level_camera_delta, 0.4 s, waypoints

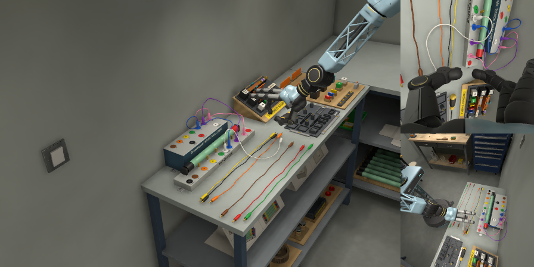R 248 934 1623, -62 74 25, -63 -66 40, 19, tips 0 -22 158, 30 125 157, 0 20 160, -30 125 157. Base. Camera 1099, -4 52 85, 100 7 0

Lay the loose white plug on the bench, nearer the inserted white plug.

R530544530512467460501t500500500i500500500m500500500r500499501 B500500500
